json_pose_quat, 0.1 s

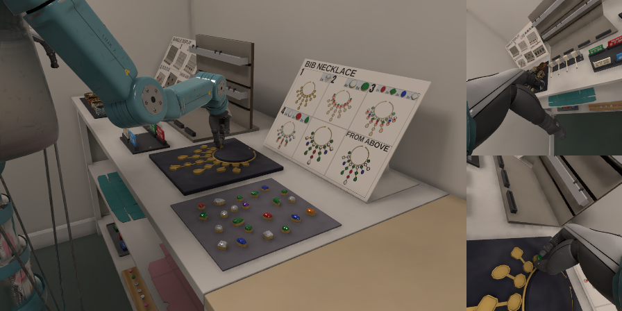R 576 -248 27, 0 1 -100, 98 18 0, 4, tips 15 33 124, 16 60 126, 6 44 66. L 372 283 238, 0 0 -100, -100 0 0, 96, tips 15 12 123, 21 -106 124, 4 -106 125. Base. Camera -297 -807 418, 80 47 -39, 51 -86 0
{"right": {"position": [0.576, -0.248, 0.027], "rotation": [0.001, -0.639, -0.769, -0.003], "gripper": 0.004, "thumb": [0.015, 0.033, 0.124], "index": [0.016, 0.060, 0.126], "middle": [0.006, 0.044, 0.066]}, "left": {"position": [0.372, 0.283, 0.238], "rotation": [0.000, -0.707, 0.707, 0.000], "gripper": 0.096, "thumb": [0.015, 0.012, 0.123], "index": [0.021, -0.106, 0.124], "middle": [0.004, -0.106, 0.125]}, "base": [0.000, 0.000, 0.000]}

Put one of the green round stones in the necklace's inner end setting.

{"right": {"position": [0.576, -0.248, 0.026], "gripper": 0.005, "thumb": [0.015, 0.032, 0.124], "index": [0.016, 0.061, 0.126]}}
